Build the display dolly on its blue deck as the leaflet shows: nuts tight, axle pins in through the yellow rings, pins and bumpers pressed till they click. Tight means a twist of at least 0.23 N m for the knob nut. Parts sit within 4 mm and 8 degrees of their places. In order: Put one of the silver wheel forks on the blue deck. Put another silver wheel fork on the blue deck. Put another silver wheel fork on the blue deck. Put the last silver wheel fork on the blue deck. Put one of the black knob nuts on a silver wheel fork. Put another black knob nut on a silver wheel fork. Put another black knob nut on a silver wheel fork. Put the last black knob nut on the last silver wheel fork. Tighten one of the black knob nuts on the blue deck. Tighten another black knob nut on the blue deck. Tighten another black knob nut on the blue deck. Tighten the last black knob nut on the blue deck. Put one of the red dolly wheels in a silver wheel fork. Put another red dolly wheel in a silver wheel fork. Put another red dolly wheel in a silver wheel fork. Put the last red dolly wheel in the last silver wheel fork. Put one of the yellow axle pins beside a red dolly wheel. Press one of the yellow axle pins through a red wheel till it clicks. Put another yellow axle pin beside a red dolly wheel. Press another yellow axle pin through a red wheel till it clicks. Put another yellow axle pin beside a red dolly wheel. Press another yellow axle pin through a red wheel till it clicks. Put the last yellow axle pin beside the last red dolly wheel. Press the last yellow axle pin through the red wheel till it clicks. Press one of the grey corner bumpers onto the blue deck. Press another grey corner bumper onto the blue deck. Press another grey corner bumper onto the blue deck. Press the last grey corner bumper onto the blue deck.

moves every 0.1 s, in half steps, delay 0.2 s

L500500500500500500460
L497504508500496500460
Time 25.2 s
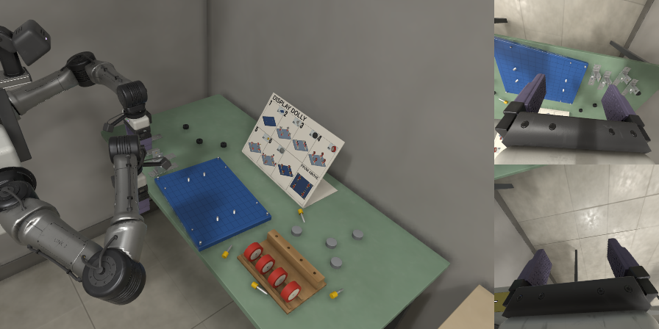C539 R426695444500600500561500421094e436674367 L414694512500600500439500579094e358658571

L493512519500488500460
L488528545500474500460
L480544568500458500500
L473556589500446500500
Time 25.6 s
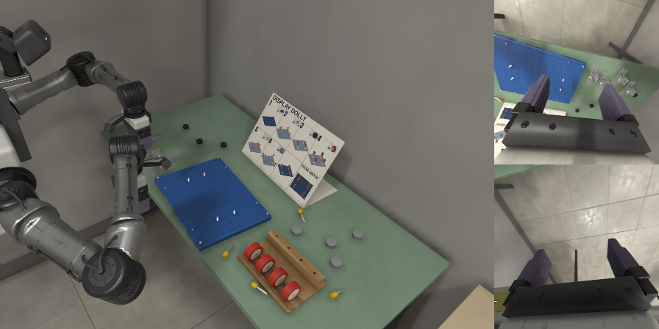C539 R426695444500600500561500421094e436674367 L414696515500600500434500575078e357659572

L470562601500440500500
L469566607500436500500
L469568609500434500500e429530557
L467568606500434500500
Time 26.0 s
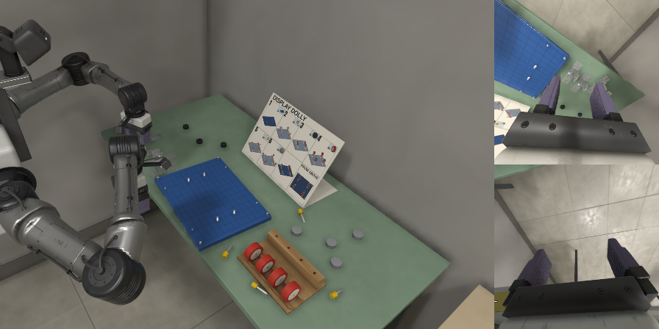C539 R426695444500600500561500421094e435674367 L408708535500600500410500543052e346665585

L467566606500436500500
L469568607500436500500
L469570607500436500500
L473574595500444500500
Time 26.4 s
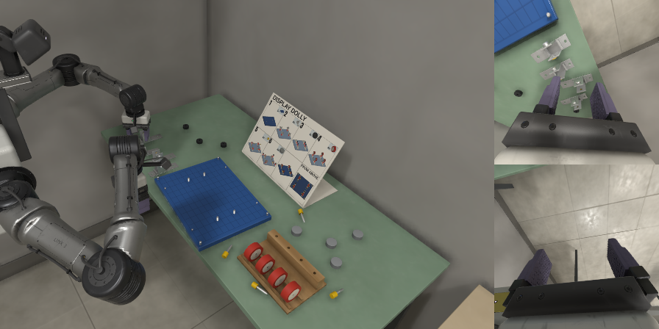C539 R426695444500600500561500421094e435674367 L401723558500600500400500495052e331672596

L476580582500452500500e459532517
L484572554502466500500
L492554529502482500500
L497532510500494500500
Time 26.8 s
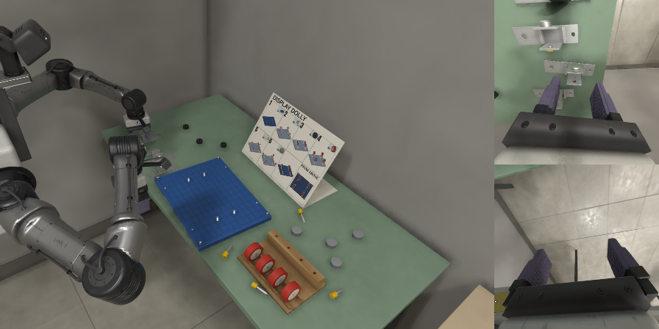C539 R426695444500600500561500421094e435674367 L395741578500600500411500454052e318682602

hold
hold
hold
hold
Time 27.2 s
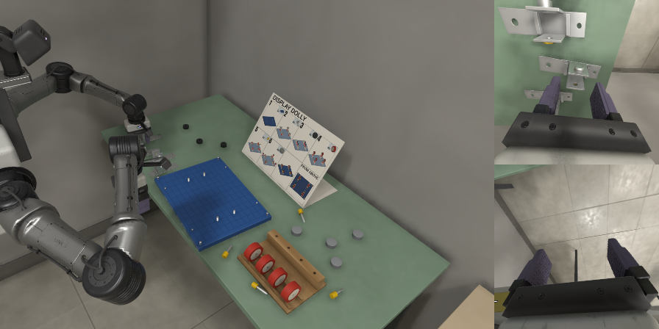C539 R426695444500600500561500421094e435674367 L395745580500600500412500452052e317684602

L502512498
L503524496
L501532496
L500534498
L500534500
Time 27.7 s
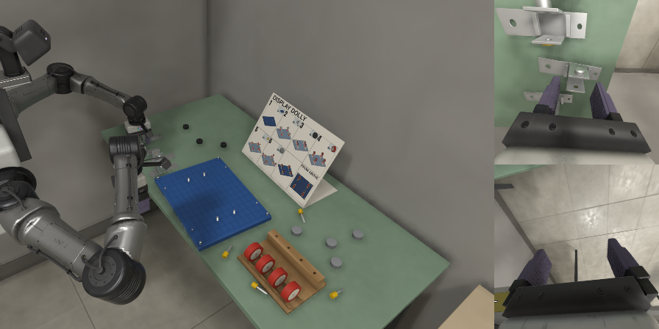C539 R426695444500600500561500421094e436674367 L395748579500600500412500452052e318686602

L500526500
L500514500
hold
L500500500
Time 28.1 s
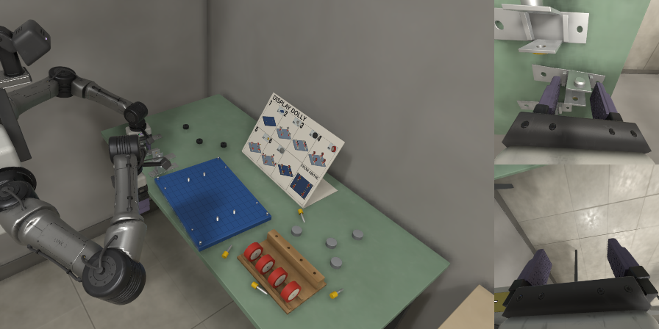C539 R426695444500600500561500421094e436674367 L395755579500600500412500452052e319690601

L500500500500500500460
L500500500500500500460
L500500500500500500460
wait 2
L500500500500500500460
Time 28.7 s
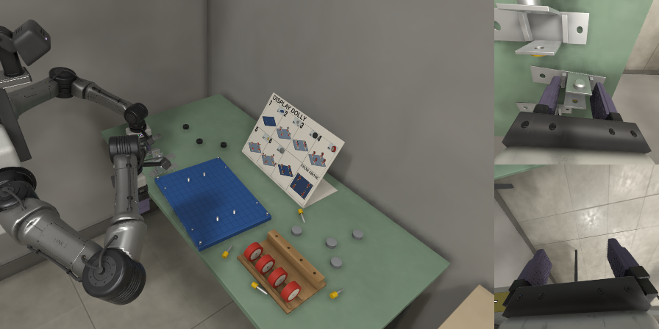C539 R426695444500600500561500421094e435674367 L395755579500600500412500452043e319690601

L500500500500500500466
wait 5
L500488500
L500472500
L500444500
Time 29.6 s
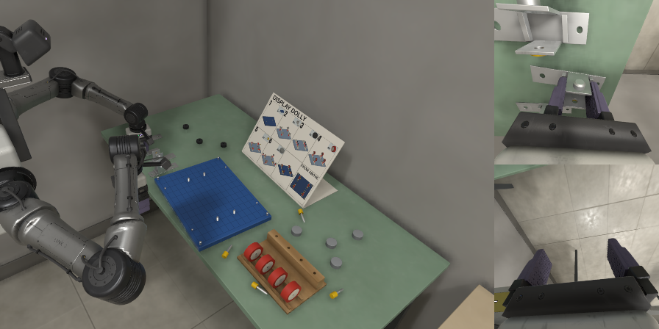C539 R426695444500600500561500421094e435674367 L395755579500600500412500452034e319690601

L500422500e493454505
L502412502
L500416502
L500436500
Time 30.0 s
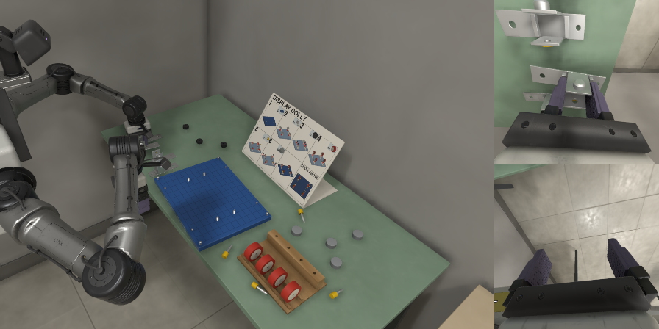C539 R426695444500600500561500421094e435674367 L395744579500600500412500452034e318684602

L500460500
L500482500
hold
hold
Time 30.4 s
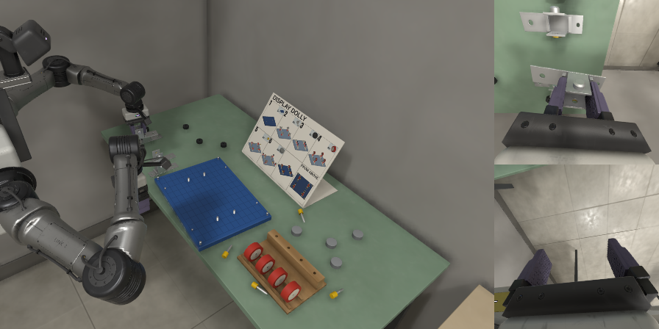C539 R426695444500600500561500421094e436674367 L395731579500600500412500452034e317677602

hold
R500498500 L500498500
R500490500e500490500 L500490500e500486500
R500478500e500478500 L500478500e500474500
R500468500e500466500 L502466500e500466500
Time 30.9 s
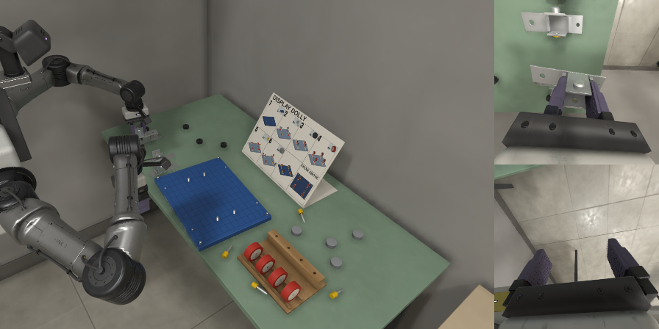C539 R426695444500600500561500421094e436674367 L395730579500600500412500452034e317677602

R500460500e500458500 L502458500e500458500
R500450500e500452500 L500448500e500450500
R502442500e501450504 L500442500e498450500
R502450500e502456502 L500450502e500456500
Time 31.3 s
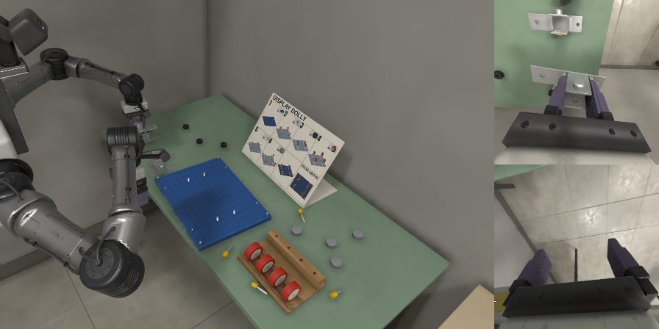C539 R426687444500600500561500421094e436668367 L395722579500600500412500452034e317670602

R500456500e502458502 L500454502e500458500
R498458500e500456500 L500456500e500456500
R500454500e500452500 L500452500e500452500
R502454500e500452500 L500454500e500452500
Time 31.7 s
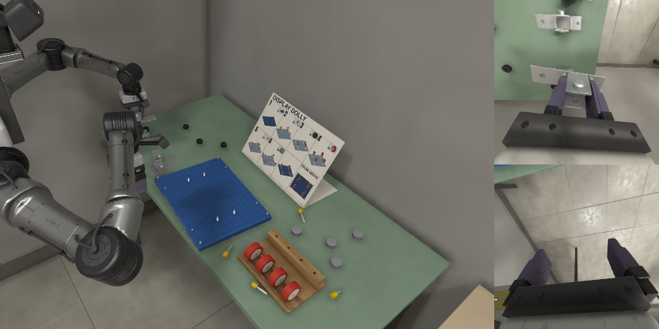C539 R426675444500600500561500421094e436655367 L395710579500600500412500452034e317657602

R500454500e500454500 L500454500e500454500
R500454500e500454500 L500454500e500454500
R500454500e500454500 L500454500e500454500
R500456502e500454500 L502454500e500454500
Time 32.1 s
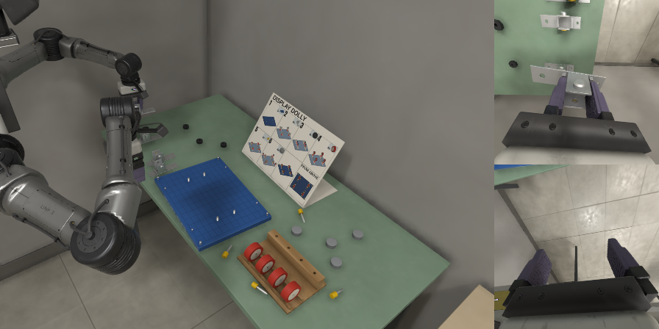C539 R426666444500600500561500421094e436648367 L395701579500600500412500452034e317650602

R500462502e500460500 L500460500e500460500
R500466500e500466500 L500466500e500466500
R500466500e500466500 L500466500e500466500
R500464500e500464500 L500462500e500464500
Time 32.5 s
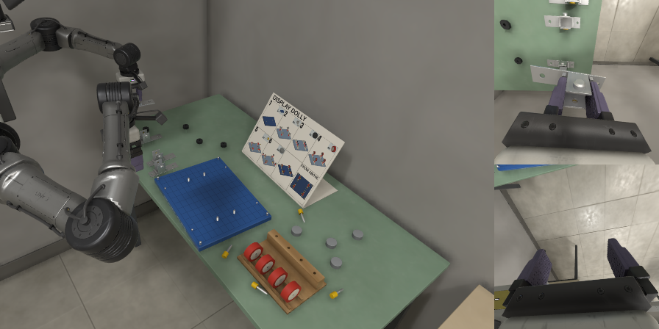C539 R426657444500600500561500421094e436638367 L395692579500600500412500452034e317640602

R500464500e500466500 L500462500e500464500
R500466500e500468500 L500466500e498464502
R500472500e498466498 L500470500e500468502
R500480500e499470496 L500478502e500472500
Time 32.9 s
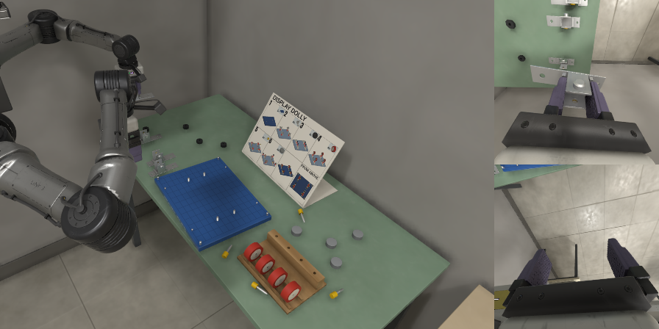C539 R426649444500600500561500421094e436629367 L395683579500600500412500452034e317631602

Re498484500
R500498500 L500498500
hold
hold
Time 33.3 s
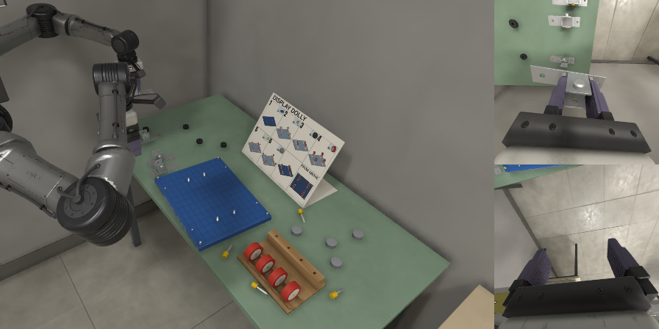C539 R426647444500600500561500421094e435625367 L395681579500600500412500452034e317628602

hold
hold
B502500495
B505500485
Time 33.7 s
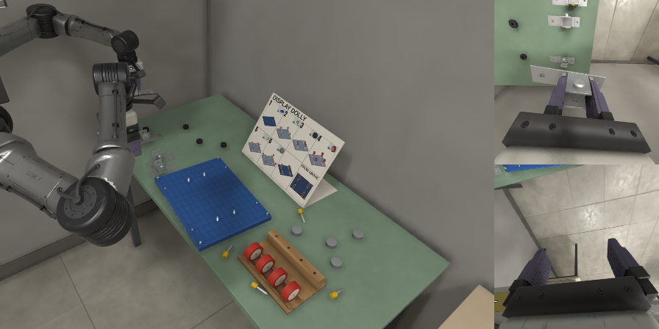C539 R426646444500600500561500421094e435625367 L395681579500600500412500452034e317628602

B508500473
B512500462
B516501452
B519502442
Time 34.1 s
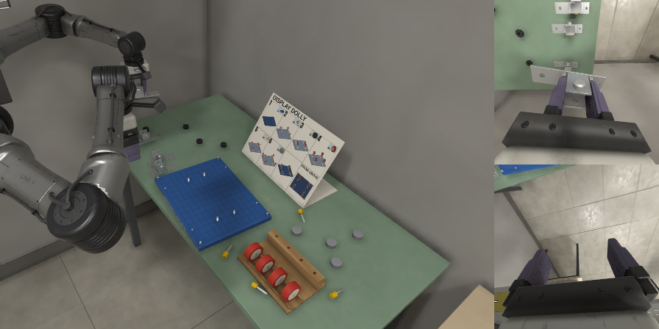C539 R427646439500600500556500417094e433625363 L403681576500600500410500457034e324628603

B522503435
B523504429
B525505425
B526507422
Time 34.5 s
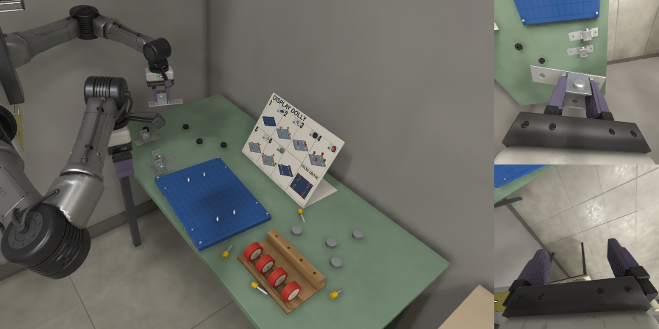C539 R427646423500600500538500408094e417625346 L433681562500600500403500476034e363628605

B525509421
B524510422
B523510425
B521511430
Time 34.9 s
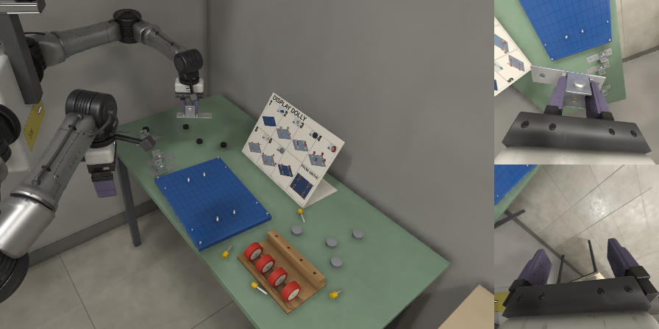C539 R424646409500600500518500402094e400625337 L458681544500600500400500497034e394628601

B518511436
B515510445
B512509454
B508508463
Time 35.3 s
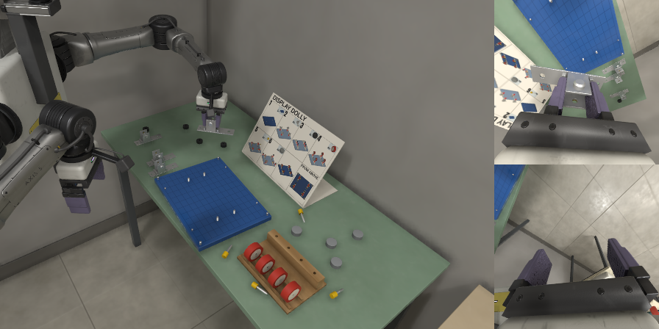C539 R417646398500600500498500400094e378625332 L477681523500600500402500517034e427628591

B505506475
B503503487
hold
hold
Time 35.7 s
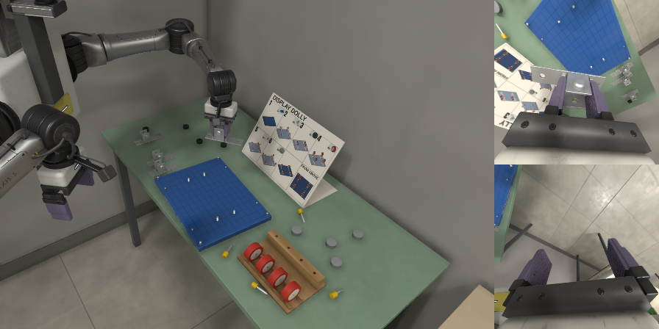C539 R411646394500600500488500401094e365625332 L484681513500600500404500527034e443628584

hold
hold
hold
L499506506500510500500
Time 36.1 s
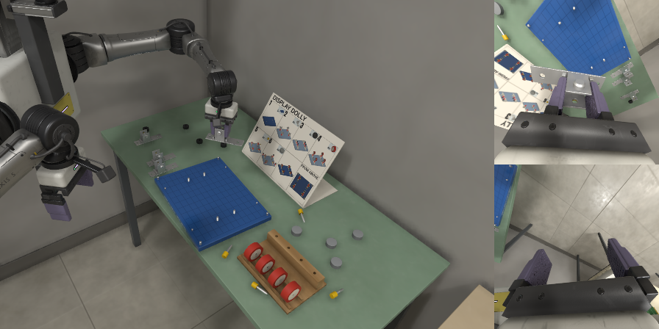C539 R411646394500600500488500401094e364625332 L484681512500600500404500527034e444628583

L498516514500524500500
L496534528500544500500
L495548538500566500500
L493562550500582500500
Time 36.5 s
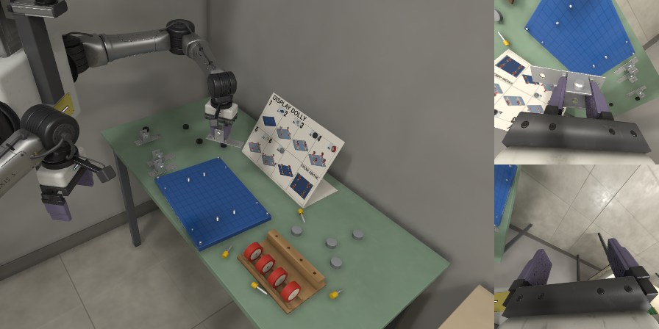C539 R412646394500600500488500401094e364625332 L484683514500600500408500539034e444629584

L494568556500592500500e477528537
L494572558500598500500e475522537
L492572557500600500500e475526533
L492572557500600500500e475522531
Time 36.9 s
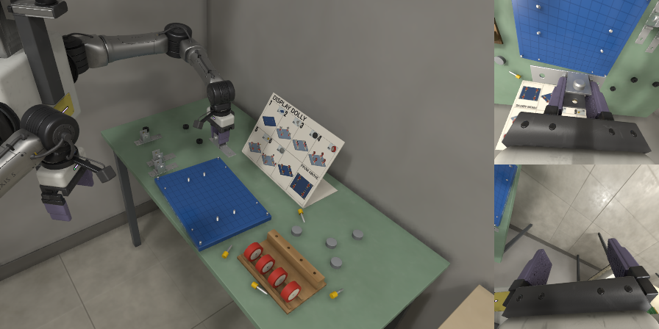C539 R411646394500600500488500401094e364625332 L482697525500600500448500585034e440635592

L492574557500598500500e476522529
L494572558500600500500e479524523
L492572557500598500500e479524521
R500500500 L492578555500596500500e479526519
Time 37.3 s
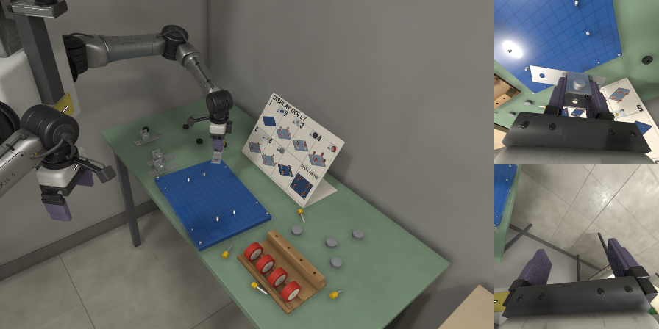C539 R411646394500600500488500401094e364625332 L481713537500600500519500598034e434640598

L493584551500590498500e484528512
L495582538500568498500
L497574524500542500500
L499556510500520500500
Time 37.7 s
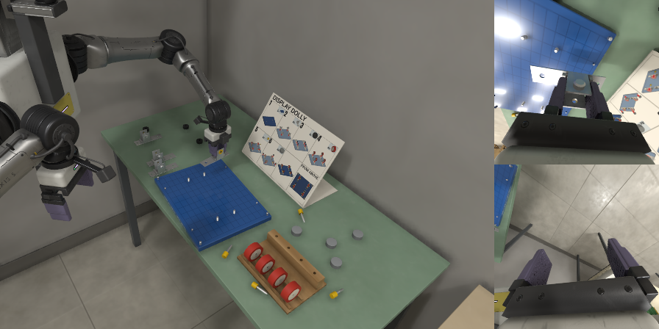C539 R411646394500600500488500401094e364625332 L479731549500600500577500564034e430646602

L502536502
L502516500
L500504500
hold
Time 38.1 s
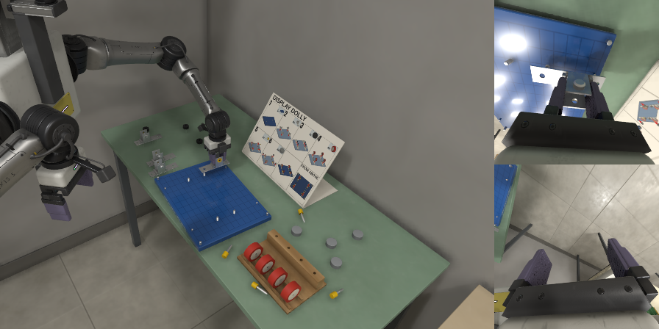C539 R411646394500600500488500401094e364625332 L479742551500600500585500553034e430652600

hold
L500508500
L500518500
L500524500
L500524500
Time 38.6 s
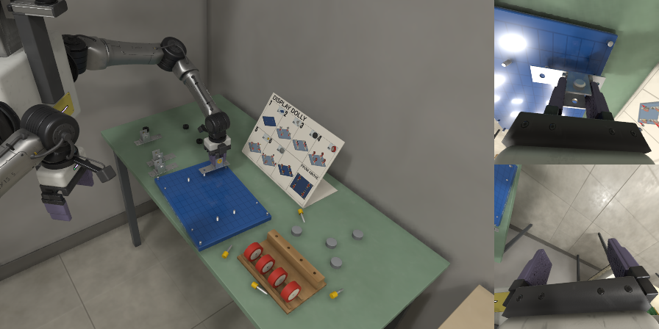C539 R411646394500600500488500401094e364625332 L479743551500600500585500553034e430653600

L500522500498502500500
L500520502
L500512502500500500500
hold
